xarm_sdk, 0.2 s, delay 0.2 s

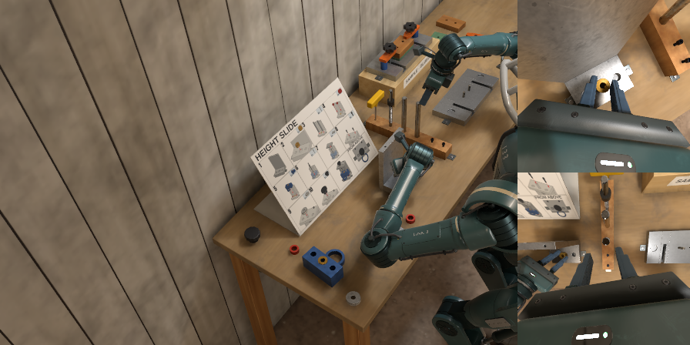R 462 -176 220, 31 6 -95, 19 -98 0, 42. L 432 -4 56, 40 -34 -85, -65 -76 0, 24. Base. Camera -235 1193 1531, 52 -46 -72, -77 -62 -15
right.set_servo_cartesian([462.1, -175.7, 220.4, 179.7, -18.5, 11.1])
right.set_gripper_position(321)
left.set_servo_cartesian([432.2, -4.0, 55.8, 180.0, -31.8, -40.4])
left.set_gripper_position(189)
base.move(0.0, 0.0, 0.0)

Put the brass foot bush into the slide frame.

right.set_servo_cartesian([462.1, -175.8, 220.4, 179.7, -18.5, 11.2])
left.set_servo_cartesian([432.3, -4.1, 41.3, 180.0, -31.8, -40.4])
left.set_gripper_position(1)
base.move(-0.2, 0.0, 0.0)
